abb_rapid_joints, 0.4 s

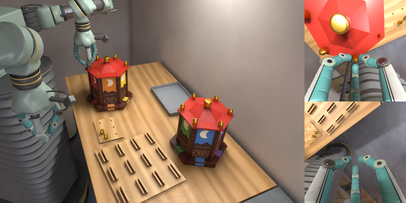R joints 117 50 -101 98 -113 122 -61, 480 -297 280, 0 0 -100, -40 -92 0, 17, tips 0 -17 146, 14 8 147, -14 9 146. L joints 99 48 -77 138 -114 122 2, 328 195 214, 0 0 -100, 67 -74 0, 21, tips 0 19 146, 16 -10 146, -16 -9 146. Torso joints 352. Base. Camera 849 -642 713, -20 78 -60, 96 28 4
T_ROB_R: MoveAbsJ [117.5,50.3,-100.5,98.1,-113.3,121.7,-61.0], vmax, fine, tool0;
T_ROB_R: g_MoveTo 17.0;
T_ROB_R: Set_thumb [0.0,-16.6,146.4];
T_ROB_R: Set_index [14.2,8.3,146.6];
T_ROB_R: Set_middle [-14.0,8.6,146.3];
T_ROB_L: MoveAbsJ [98.6,48.3,-77.2,137.9,-114.1,121.7,1.9], vmax, fine, tool0;
T_ROB_L: g_MoveTo 21.4;
T_ROB_L: Set_thumb [0.0,18.6,146.0];
T_ROB_L: Set_index [16.2,-9.5,146.2];
T_ROB_L: Set_middle [-16.2,-9.2,146.1];
Set_torso [352.1];
Set_base [0.0,0.0,0.0];

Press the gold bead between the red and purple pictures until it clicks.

T_ROB_R: g_MoveTo 16.8;
T_ROB_R: Set_thumb [0.0,-16.5,146.4];
T_ROB_R: Set_index [14.1,8.3,146.6];
T_ROB_R: Set_middle [-13.8,8.6,146.3];
T_ROB_L: MoveAbsJ [100.2,47.9,-76.9,136.8,-112.8,123.1,0.9], vmax, fine, tool0;
T_ROB_L: g_MoveTo 7.4;
T_ROB_L: Set_thumb [0.0,10.6,146.8];
T_ROB_L: Set_index [9.1,-5.2,146.9];
T_ROB_L: Set_middle [-11.0,-6.5,146.3];
